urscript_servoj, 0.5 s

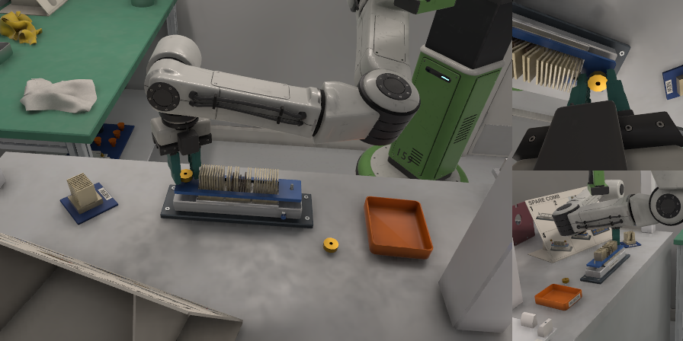R joints -56 76 81 91 -76 -99 -118, 822 81 85, 0 0 -100, 100 -8 0, 27. Torso joints 377. Base. Camera 1037 653 608, -42 -64 -65, -85 52 4
servoj([-0.9797, 1.3248, 1.4129, 1.5863, -1.3224, -1.7291, -2.0595])
rq_move(183)
set_torso([0.377])
set_base([0.000, 0.000, 0.0000])

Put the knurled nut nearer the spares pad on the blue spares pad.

servoj([-0.9500, 1.3605, 1.3775, 1.5718, -1.3549, -1.7597, -1.9933])
rq_move(255)
set_base([0.000, 0.000, -0.0001])
